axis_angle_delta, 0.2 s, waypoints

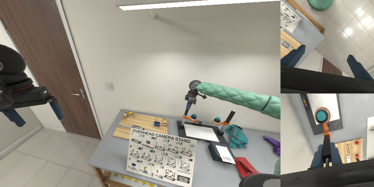R 644 -616 283, 0 1 -100, -87 50 0, 17. L 499 252 538, 0 0 -100, 0 100 0, 110. Base. Camera 147 -29 797, 83 -25 -50, -29 -96 0

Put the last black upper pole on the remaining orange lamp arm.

right position: 0.0 0.0 -1.0; rotation: -0.84 0.24 0.49 0.9; gripper: 0.0
left position: 0.0 0.0 0.0; rotation: -0.78 -0.62 -0.03 0.1
base: 0.0 0.0 0.0
